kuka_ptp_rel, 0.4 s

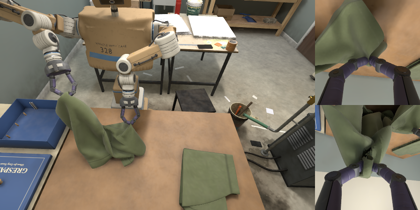R joints 132 35 -110 120 -52 -7 59, 481 -136 1142, 62 35 -70, -48 88 0, 0, tips 0 -11 144, 0 6 142. L joints 108 4 -115 100 -68 -15 107, 470 107 943, 47 3 -88, -19 98 -6, 0, tips 0 10 143, 0 -6 142. Torso joints 513. Base. Camera 936 232 1630, -66 2 -75, -2 100 4

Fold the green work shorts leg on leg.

R: PTP_REL {A1 1.31, A2 -0.59, A3 0.69, A4 -0.85, A5 -1.33, A6 1.56, A7 1.38}
L: PTP_REL {A1 2.74, A2 1.75, A3 1.26, A4 3.08, A5 -1.42, A6 0.36, A7 0.06}
L: GRIP(0.2)
